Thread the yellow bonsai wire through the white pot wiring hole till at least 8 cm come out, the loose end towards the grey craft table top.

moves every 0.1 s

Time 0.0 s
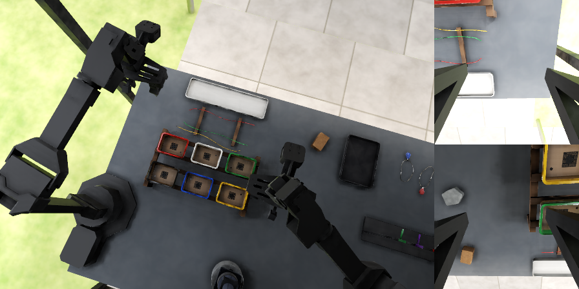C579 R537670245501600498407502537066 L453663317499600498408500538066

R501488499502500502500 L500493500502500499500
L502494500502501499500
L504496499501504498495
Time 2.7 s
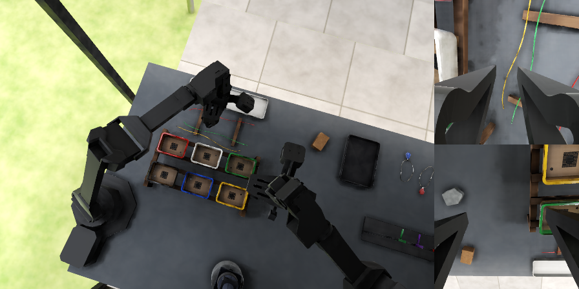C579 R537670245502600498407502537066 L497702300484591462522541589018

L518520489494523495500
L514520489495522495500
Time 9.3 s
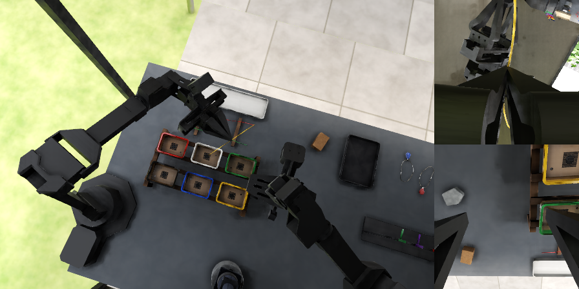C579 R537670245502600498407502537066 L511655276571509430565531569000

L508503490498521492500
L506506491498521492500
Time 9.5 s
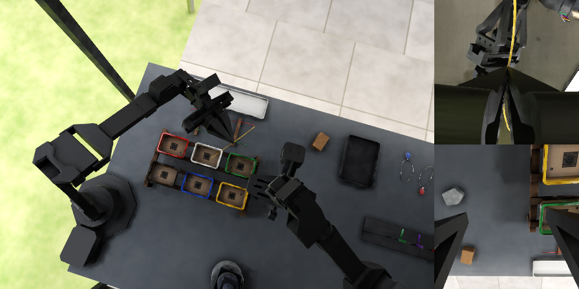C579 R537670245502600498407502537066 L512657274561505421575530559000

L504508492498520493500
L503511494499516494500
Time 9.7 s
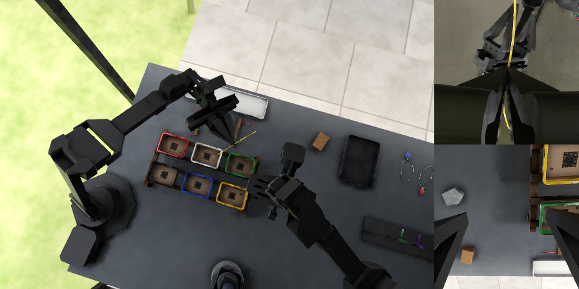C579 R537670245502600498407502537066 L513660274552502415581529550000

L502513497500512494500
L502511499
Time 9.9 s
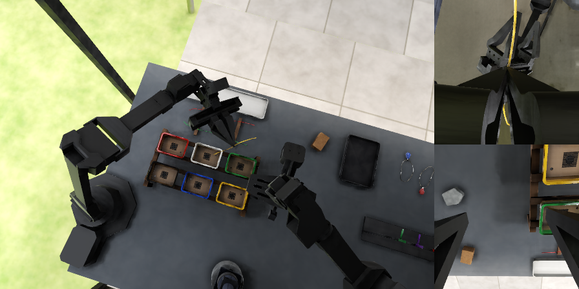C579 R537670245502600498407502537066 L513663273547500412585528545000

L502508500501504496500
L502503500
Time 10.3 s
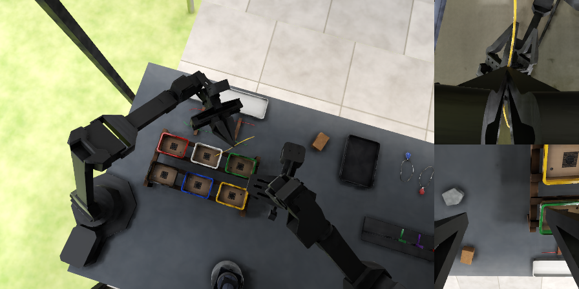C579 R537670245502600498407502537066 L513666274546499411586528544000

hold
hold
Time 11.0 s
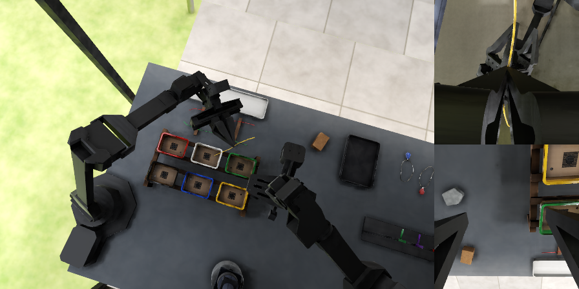C579 R537670245502600498407502537066 L513666274545499411586527544000

L507496495
L509496496
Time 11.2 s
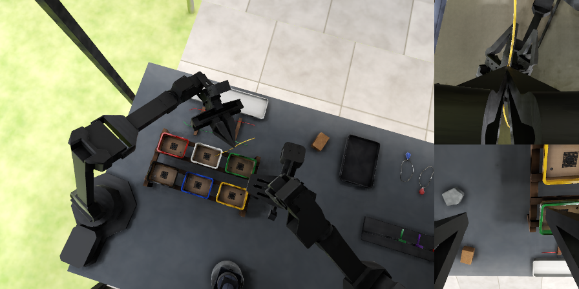C579 R537670245502600498407502537066 L514667273545500411586527543000

L508495499
hold
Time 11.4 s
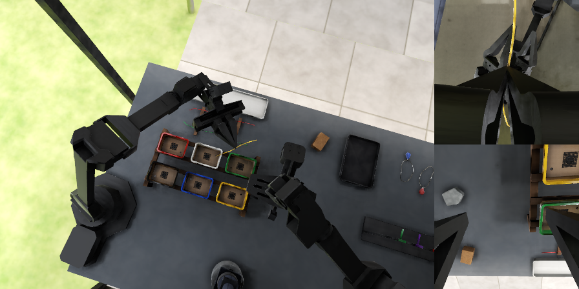C579 R537670245502600498407502537066 L515667273545500411586527543000

L504493500
hold
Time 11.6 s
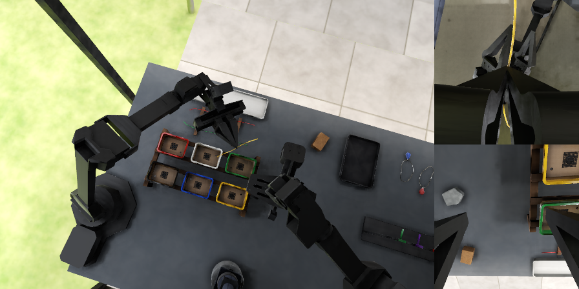C579 R537670245502600498407502537066 L515668273545500411586527543000

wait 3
L500492501
L499493504
L498494504
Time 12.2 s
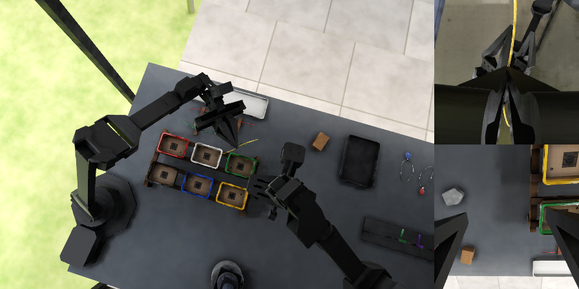C579 R537670245502600498407502537066 L515668273545500411586527543000

L498494505
L498494505
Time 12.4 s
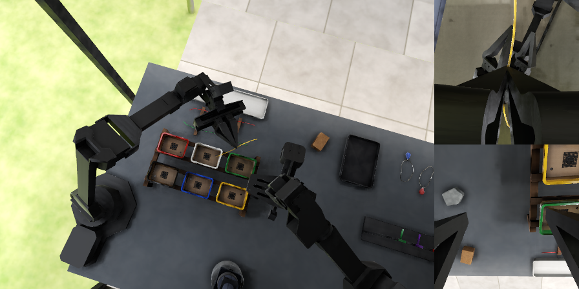C579 R537670245502600498407502537066 L515668273544499410586528543000

hold
hold
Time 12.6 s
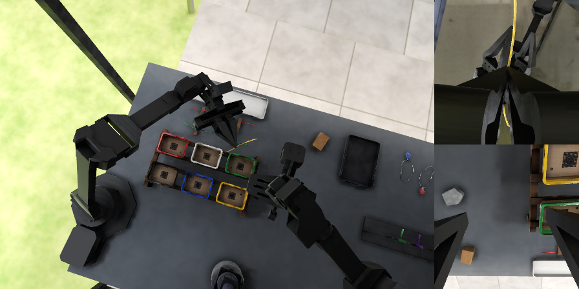C579 R537670245502600498407502537066 L515668274545499410586528543000

hold
L500494504
L500495504
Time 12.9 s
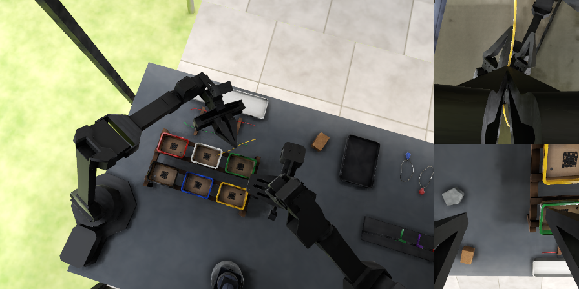C579 R537670245502600498407502537066 L515669274544499410586528543000

L500496504
L499496505
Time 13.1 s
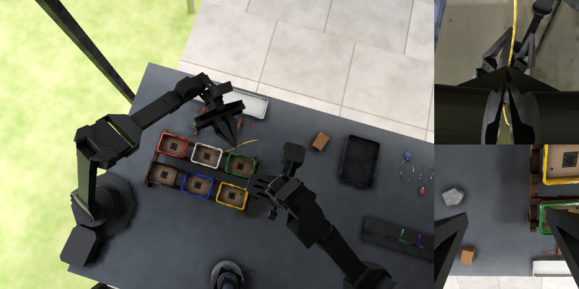C579 R537670245502600498407502537066 L515669274544499410586528543000

L499496505
L499496505
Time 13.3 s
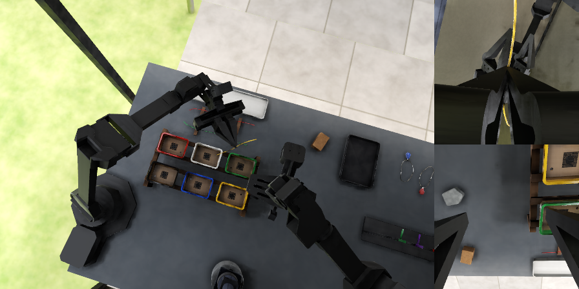C579 R537670245502600498407502537066 L515670274544499410586528543000

hold
hold
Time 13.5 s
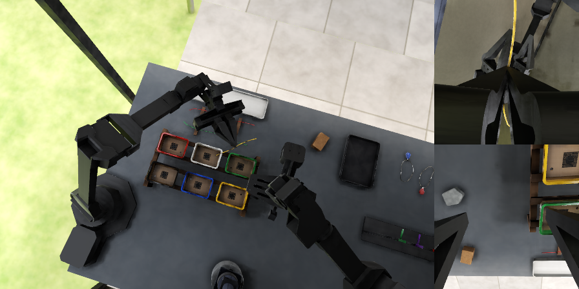C579 R537670245502600498407502537066 L515670274544499410586528543000

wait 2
L498496503
L497499501503500497500
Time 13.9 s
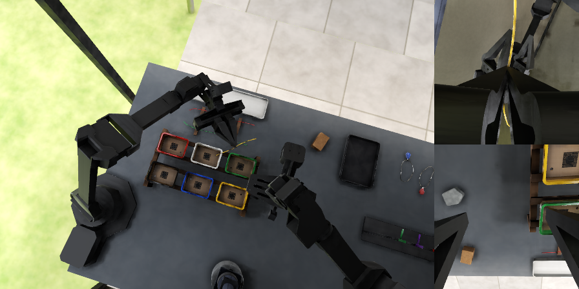C579 R537670245502600498407502537066 L515670274544499410586527543000

L494505499505500497500
L491511496507500497500
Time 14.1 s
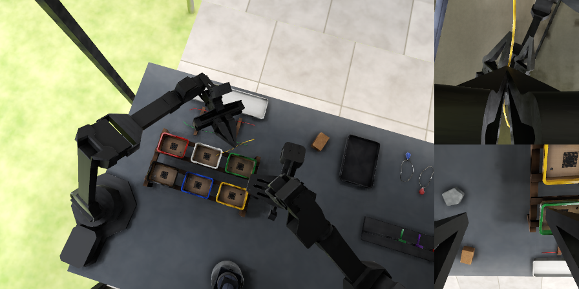C579 R537670245502600498407502537066 L515671274544500410587526543000

L489515495509499497500
L488515495510499497500
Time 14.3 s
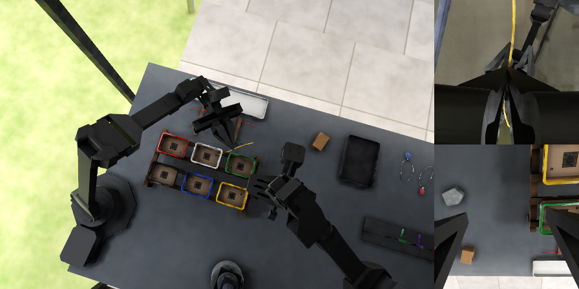C579 R537670245502600498407502537066 L513676273544503410587524543000

L487513496511499496500
L486511497511499496500
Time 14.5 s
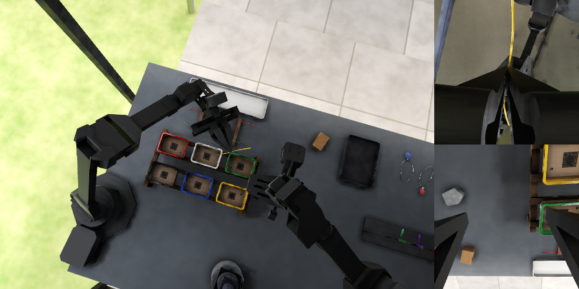C579 R537670245502600498407502537066 L511680272544507410587522544000

L486512498511499496500
L486513499511499496500
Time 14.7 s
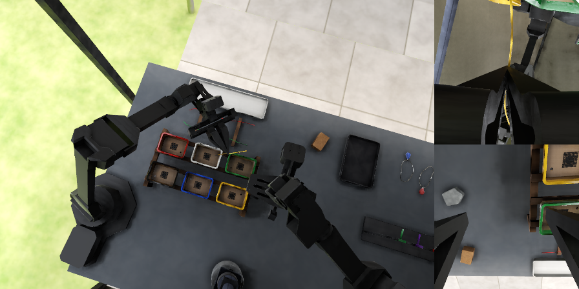C579 R537670245502600498407502537066 L509683271544511411587519546000

L487512500511500496500
L489510501510500496500
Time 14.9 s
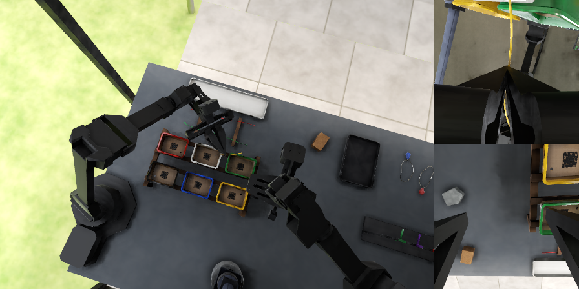C579 R537670245502600498407502537066 L507687271544515412587516546000

L492506501508500496500
L495502502506499496500
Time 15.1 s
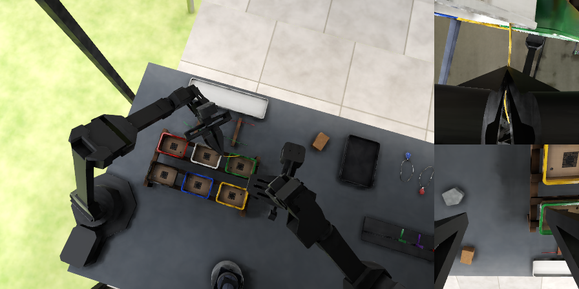C579 R537670245502600498407502537066 L506690271544518412588513546000

L497497502505499497500
hold
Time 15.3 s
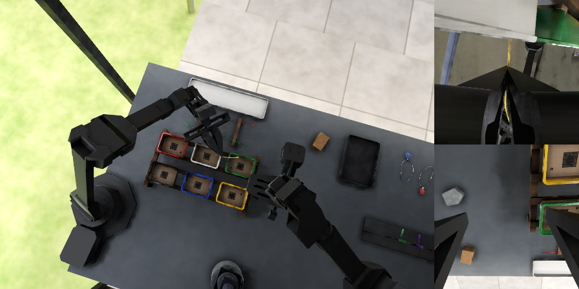C579 R537670245502600498407502537066 L505692271544519412587512547000

hold
hold
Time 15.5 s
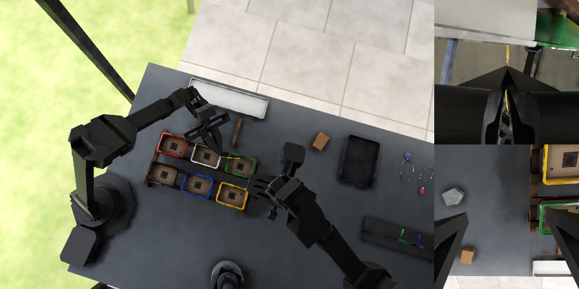C579 R537670245502600498407502537066 L505692271544520413587512547000

L500489502502499497520
hold
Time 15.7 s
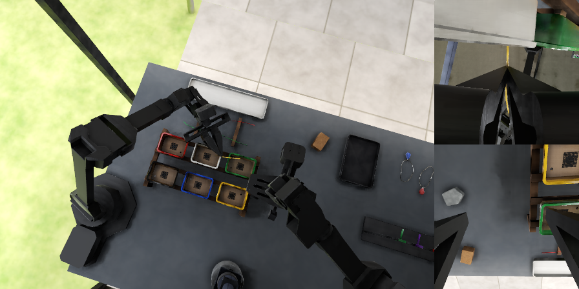C579 R537670245502600498407502537066 L505693271544520413587513547004

hold
hold
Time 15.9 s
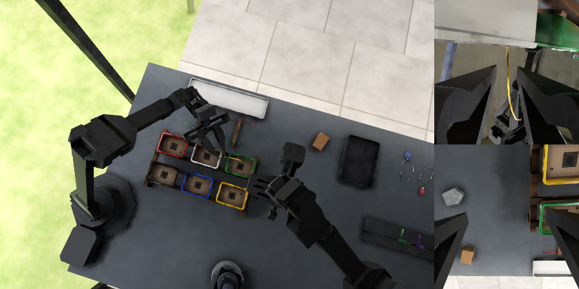C579 R537670245502600498407502537066 L505693271544520413587513547020

L500488503502500497503
L498487505
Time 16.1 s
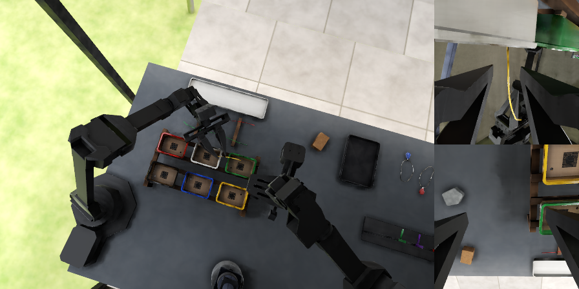C579 R537670245502600498407502537066 L505693271544520413587513547023

L496486510502499497509
L492482518
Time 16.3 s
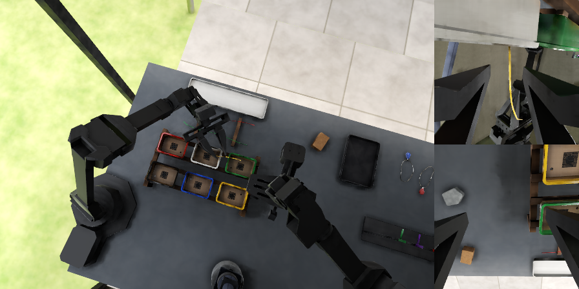C579 R537670245502600498407502537066 L504692271544520412588513547032

L488477527503499496513
L484470535
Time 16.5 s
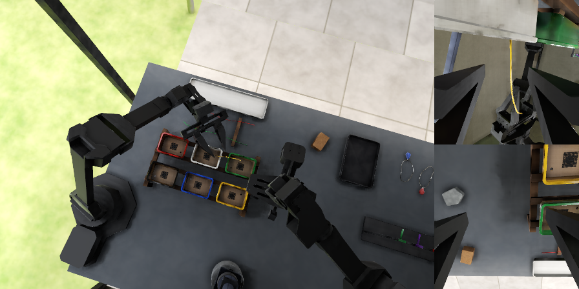C579 R537670245502600498407502537066 L503691274544519412587513547041

L482465539503499497509
L481464539
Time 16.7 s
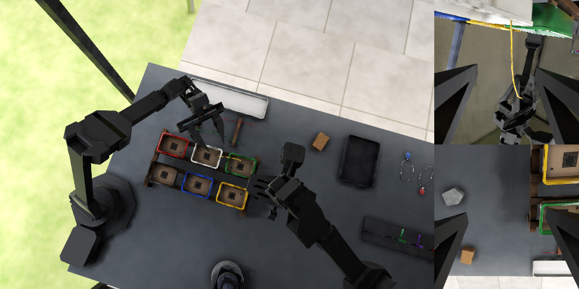C579 R537670245502600498407502537066 L500688279544519413587512547050

L483465535
L487469526
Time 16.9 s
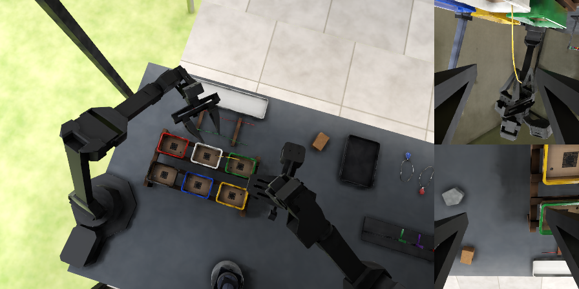C579 R537670245502600498407502537066 L497684285545520413587512548050

L492475518
L496481510
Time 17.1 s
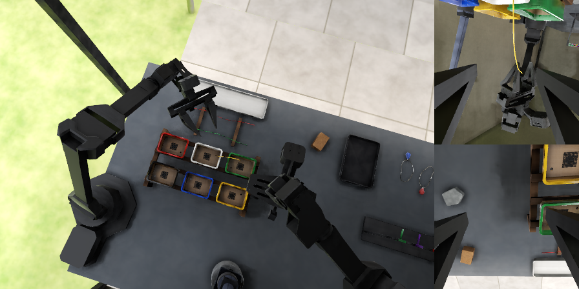C579 R537670245502600498407502537066 L495681288545520413587512548050

hold
L499488504502500498500
